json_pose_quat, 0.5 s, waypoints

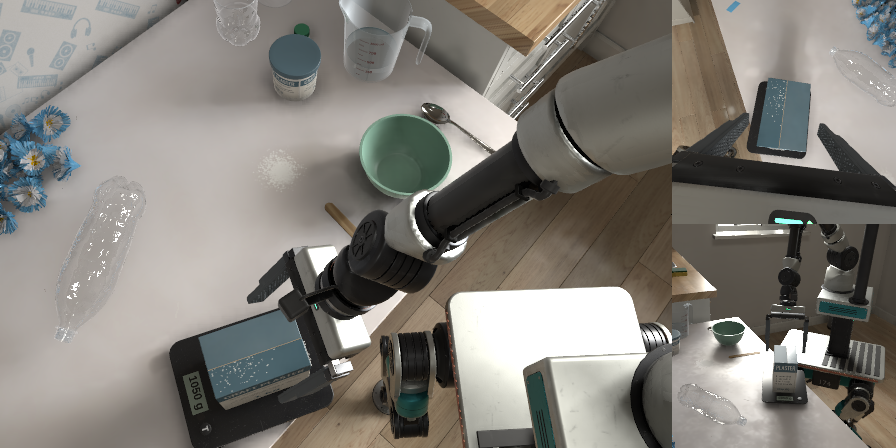R 139 489 152, -14 46 -88, 96 29 1, 128. Camera -28 472 942, 39 -9 -91, -6 -100 7
{"arm": {"position": [0.139, 0.489, 0.152], "rotation": [0.199, -0.576, -0.778, -0.151], "gripper": 0.128}}

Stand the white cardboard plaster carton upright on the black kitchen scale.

{"arm": {"position": [0.147, 0.463, 0.208], "rotation": [0.200, -0.580, -0.775, -0.149]}}
